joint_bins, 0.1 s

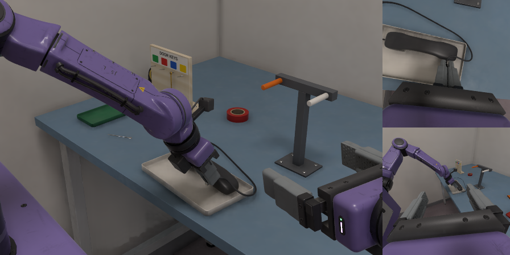R joints 128 83 73 137 145 32 -59, 391 -81 323, 26 95 -16, 97 -25 8, 94. L joints 143 46 19 112 -86 -41 -108, 573 306 55, 52 2 -85, 3 -100 0, 6. Torso joints 661. Camera -9 -371 617, 55 70 -45, 78 -63 -2

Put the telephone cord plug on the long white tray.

128 128 128 128 128 128 128 255 127 134 127 129 125 129 121 0 128
